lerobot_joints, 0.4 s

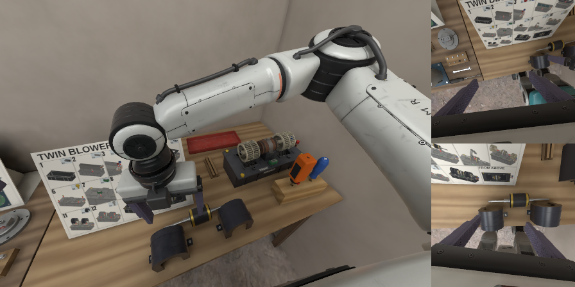R joints 108 6 -99 108 105 -79 103, 324 39 188, 0 0 -100, -8 -100 0, 112. L joints 150 65 -113 112 -56 110 -132, 329 320 388, 0 0 -100, 0 -100 0, 128. Torso joints 406. Base. Camera 151 -21 562, 72 -19 -67, -25 -97 0
{"right_j1.pos": 107.6, "right_j2.pos": 6.5, "right_j3.pos": -98.7, "right_j4.pos": 107.5, "right_j5.pos": 104.7, "right_j6.pos": -78.5, "right_j7.pos": 103.0, "right_grip.pos": 88, "left_j1.pos": 149.5, "left_j2.pos": 65.4, "left_j3.pos": -113.2, "left_j4.pos": 112.0, "left_j5.pos": -55.7, "left_j6.pos": 110.2, "left_j7.pos": -132.0, "left_grip.pos": 100, "t1.pos": 405.6, "forward.pos": 0.0, "left.pos": 0.0, "turn_left.pos": 0.0}

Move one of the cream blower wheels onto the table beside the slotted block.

{"right_j1.pos": 108.8, "right_j2.pos": 18.2, "right_j3.pos": -101.0, "right_j4.pos": 108.8, "right_j5.pos": 105.4, "right_j6.pos": -79.9, "right_j7.pos": 109.2, "right_grip.pos": 85, "left_j1.pos": 149.5, "left_j2.pos": 65.4, "left_j3.pos": -113.3, "left_j4.pos": 112.1, "left_j5.pos": -55.8, "left_j6.pos": 110.2, "left_j7.pos": -132.0, "left_grip.pos": 100, "t1.pos": 406.2, "forward.pos": 0.0, "left.pos": 0.0, "turn_left.pos": 0.0}
